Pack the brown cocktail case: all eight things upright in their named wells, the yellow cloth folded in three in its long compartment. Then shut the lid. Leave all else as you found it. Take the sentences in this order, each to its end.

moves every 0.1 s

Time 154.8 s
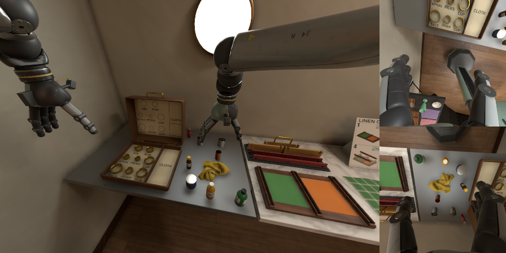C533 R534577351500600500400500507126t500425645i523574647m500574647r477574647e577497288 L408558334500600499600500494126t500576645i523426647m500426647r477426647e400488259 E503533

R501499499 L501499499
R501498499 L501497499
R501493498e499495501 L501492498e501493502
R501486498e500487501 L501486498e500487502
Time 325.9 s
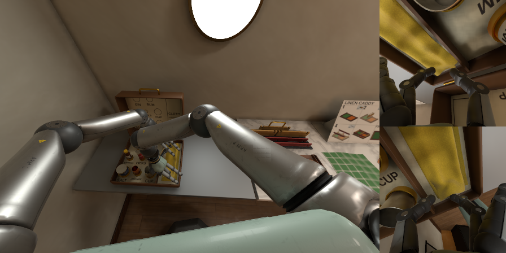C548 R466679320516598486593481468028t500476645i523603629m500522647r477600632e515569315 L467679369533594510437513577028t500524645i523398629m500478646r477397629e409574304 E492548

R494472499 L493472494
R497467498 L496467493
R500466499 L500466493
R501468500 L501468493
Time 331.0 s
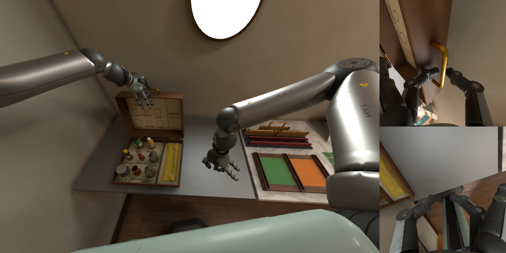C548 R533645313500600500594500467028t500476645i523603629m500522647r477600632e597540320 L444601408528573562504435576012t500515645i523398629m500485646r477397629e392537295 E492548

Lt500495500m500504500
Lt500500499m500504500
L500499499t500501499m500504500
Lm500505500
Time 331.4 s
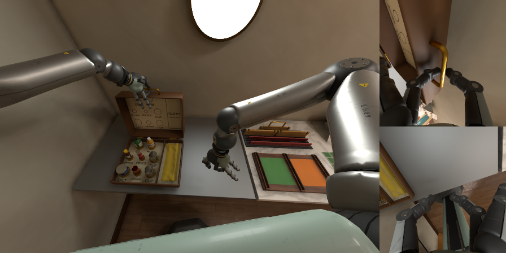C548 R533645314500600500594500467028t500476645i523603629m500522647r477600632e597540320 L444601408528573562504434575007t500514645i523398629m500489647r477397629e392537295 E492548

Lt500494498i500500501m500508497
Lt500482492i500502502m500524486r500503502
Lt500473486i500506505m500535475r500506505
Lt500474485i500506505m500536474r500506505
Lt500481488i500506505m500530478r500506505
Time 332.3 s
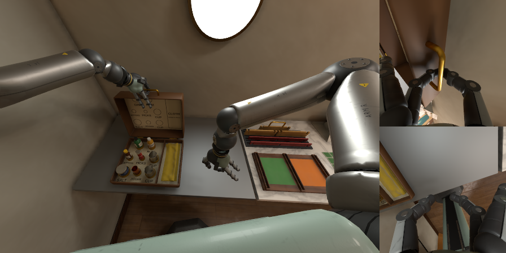C548 R533645313500600500594500467028t500476645i523603629m500522647r477600632e597540320 L444601407528573562504434575000t500506642i523402633m500494645r477402633e391537294 E492548

L500494475499502499500t500507503i500501501m500497501
R500499498 L499493467499502498500t500497499i500497498m500512494r500497497e483496484
L499493460498502498500t500486493i500501501m500528482r500502501e479497479
L498496454498502498500t500475485i500506504m500539469r500506505e477498475
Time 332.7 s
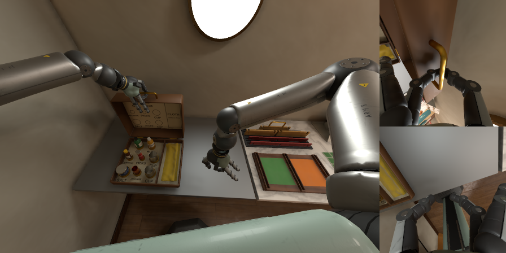C548 R533645313500600500594500467028t500476645i523603629m500522647r477600632e597540320 L444599394531574560505436576000t500505642i523402633m500498644r477402633e382536286 E492548

L498497450498502497500m500535471r500506505
L498501446496502497500t500477485i500507505m500539468r500507505
L498504445494503497500i500507504r500506504
L497508446490503497500i500507504r500506504
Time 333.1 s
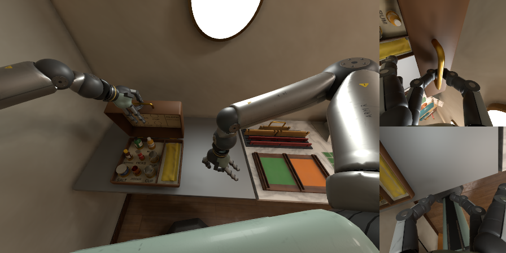C548 R533645314500600500594500467028t500476645i523603629m500522647r477600632e597540320 L443599375535574557504438578000t500504641i523409638m500496646r477409638e371537272 E492548

L497511446485503497500t500478486i500507504r500506504
L498515447483503497500i500507504e492500485
L498518450483503496500i500507503r500502501e493500486
L498522450484503496500i500506503
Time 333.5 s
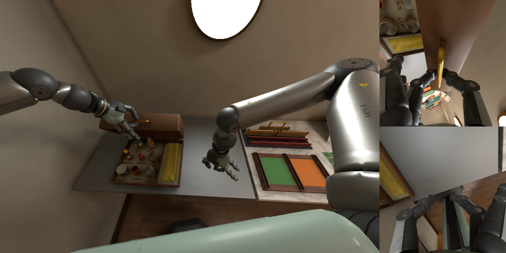C548 R533645314500600500594500467028t500476645i523603629m500522647r477600632e597540320 L442606353541582539505455589000t500504641i523418643m500495647r477415642e366539263 E492548

L498526451486503496500
L498530452487502495500r500502501
L498532455489502495500
L498536457495502495500
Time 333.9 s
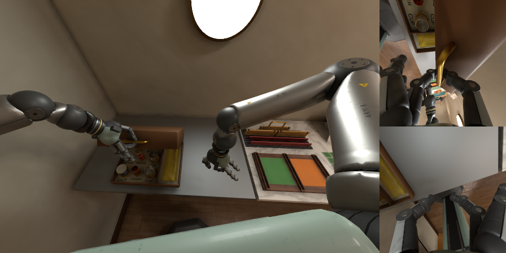C548 R533645314500600500594499467028t500476645i523603629m500522647r477600632e597540321 L441620330549585519505475597000t500504641i523423645m500495647r477416643e362545255 E492548

L498538460502502495500r500502501
L498540462507501496500
L498542466509500498500m500541466
L499541471509499500500r500501500
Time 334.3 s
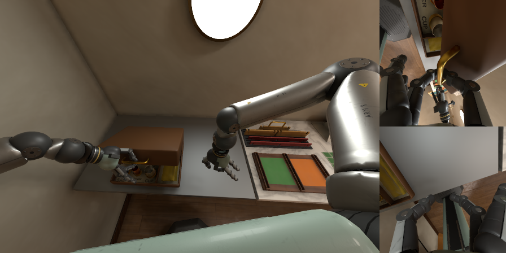C548 R533645314500600500594500467028t500476645i523603629m500522647r477600632e597540321 L440638315554581524505468595000t500504641i523423645m500495647r477418644e358555240 E492548

L499540475509499501500
L500538479511499502500r500502500
L500537482512499502500r500503501
L499533485512499502500r500503501
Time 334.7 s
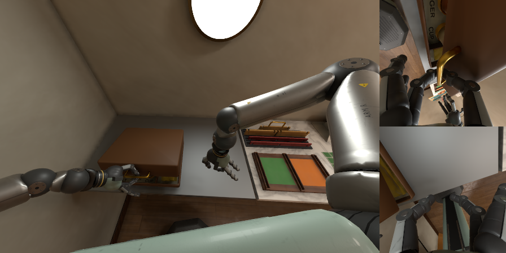C548 R533645314500600500594499467028t500476645i523603629m500522647r477600632e597540321 L440655306552577537505454589000t500504641i523423645m500495647r477421644e357560232 E492548

L499529488511499502500
L499525490509499501500
L499522492508499501500
L499519493507499501500
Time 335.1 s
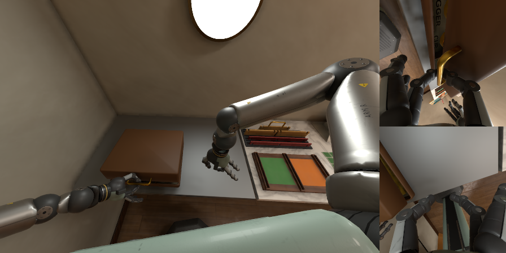C548 R533645314500600500594499467028t500476645i523603629m500522647r477600632e597540321 L440665303551572546505444583000t500504641i523423645m500495647r477422645e357564232 E492548

L499516494506499501500e502512503
L499513495505499501500e502512501
L499511495504499501500e502510501
L499508496503499501500
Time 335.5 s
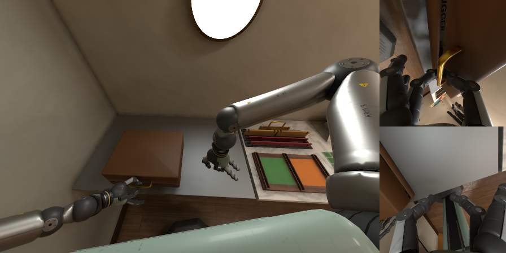C548 R533645314500600500594499467028t500476645i523603629m500522647r477600632e597540321 L440672301550568553504437577000t500504641i523423645m500495647r477422645e358569233 E492548

L499506497502499501500
L499505497502500501500
L499504497502500501500
L499504497
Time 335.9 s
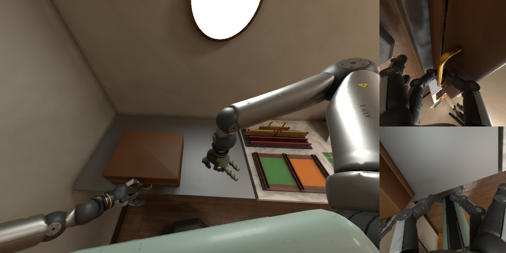C548 R533645314500600500594499467028t500476645i523603629m500522647r477600632e597540321 L440675301550567555504434575000t500504641i523423645m500495647r477422645e359571234 E492548

L499504497501500500500
L499503498501500500500
L500503497501500501500
L500503497501500501500
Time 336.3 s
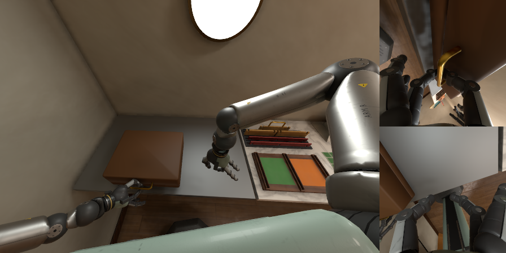C548 R533645314500600500594499467028t500476645i523603629m500522647r477600632e597540321 L439676301550566556504433574000t500504641i523423645m500495647r477422645e359572235 E492548

L500504497
hold
L500503497
hold
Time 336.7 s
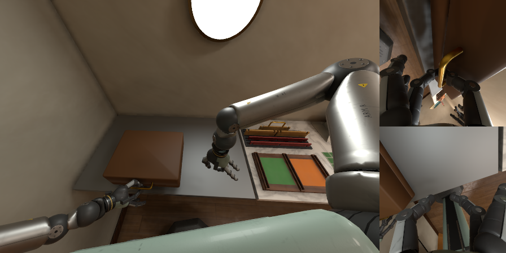C548 R533645314500600500594499467028t500476645i523603629m500522647r477600632e597540321 L439677301550566557504433574000t500504641i523423645m500495646r477422645e359573235 E492548

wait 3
L501499499500500500500
Lt500479485m500540466
hold
Lt500480485m500539467
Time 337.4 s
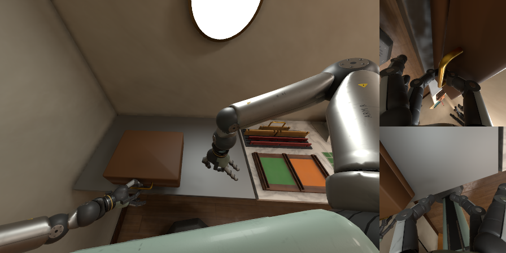C548 R533645314501600500594499467028t500476645i523603629m500522647r477600632e597540321 L440677301550566557504433574000t500504640i523423645m500495646r477422645e359573235 E492548

Lt500481485m500538467
Lt500484487i500498499m500534471r500498500
Lt500497495i500489494m500517486r500490495
Lt500514502i500483490m500492500r500483491
Lt500521504i500482489m500480504r500486492
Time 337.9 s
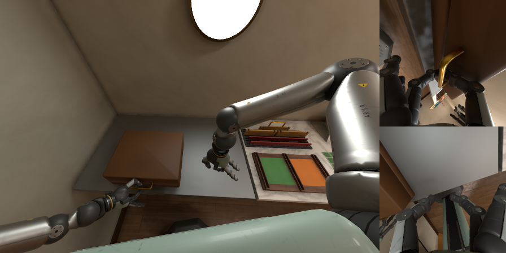C548 R533645314500600500594499467028t500476645i523603629m500522647r477600632e597540321 L440677301550566557504433574000t500510640i523411639m500493644r477409639e359573235 E492548

Li500484489m500480505r500487491
Lt500512503i500490492m500486503r500494495
Lt500507503m500496500r500495496
Lm500500499r500495495
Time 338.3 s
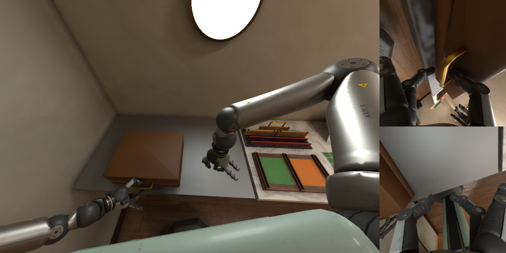C548 R533645314501600500594499467028t500476645i523603629m500522647r477600632e597540322 L440678301550566556504433574025t500520642i523401632m500477648r477400632e359573235 E492548

Lt500505504m500502499
Lt500505504i500498498r500498498
L498495500t500505505m500502500r500496496
L492487493r500496496
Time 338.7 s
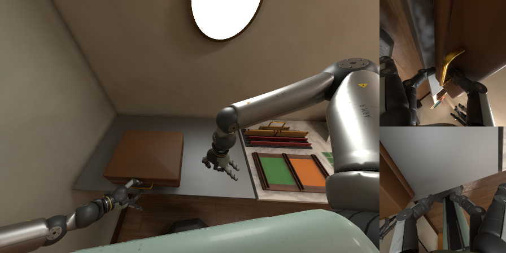C548 R533645314501600500594499467028t500476645i523603629m500522647r477600632e597540321 L439676300550566557504433574024t500521645i523402633m500479647r477400632e359572234 E492548

L483477487i500497498
L472468483t500501501i500495496
L467464484t500498498i500496496m500501499
L468467488i500497497
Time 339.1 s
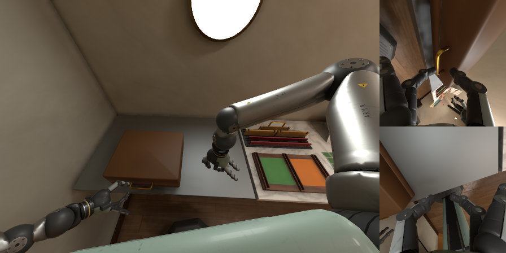C548 R533645314500600500594499467028t500476645i523603629m500522647r477600632e597540321 L426663294549566557504433574025t500523646i523400631m500480647r477401632e358559217 E492548

L473473492t500498498m500501499
L480480496i500497498m500501500
L489488498
L496494499i500497497
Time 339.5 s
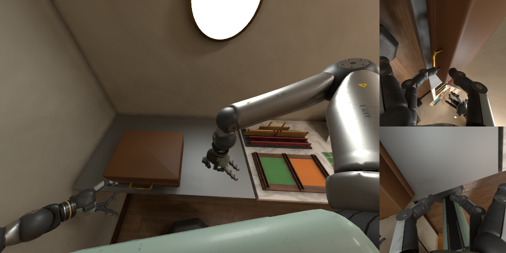C548 R533645314500600500594499467028t500476645i523603629m500522647r477600632e597540322 L419656292549566557504433574023t500521645i523399631m500481647r477401632e360551205 E492548

hold
Li500499499
hold
hold
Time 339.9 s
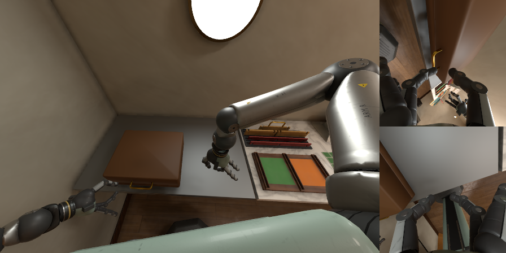C548 R533645314501600500594499467028t500476645i523603629m500522647r477600632e597540321 L418656292550566557504433574022t500521645i523397629m500481647r477401632e360551205 E492548

hold
hold
hold
hold
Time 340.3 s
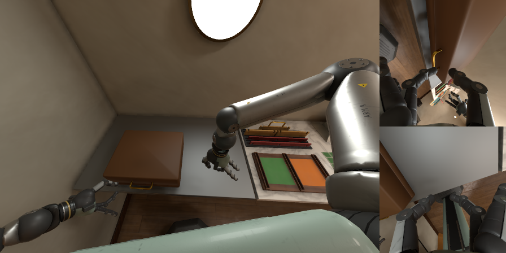C548 R533645314501600500594499467028t500476645i523603629m500522647r477600632e597540321 L418656292550566557504433574022t500521645i523397629m500481647r477401632e360551205 E492548

done
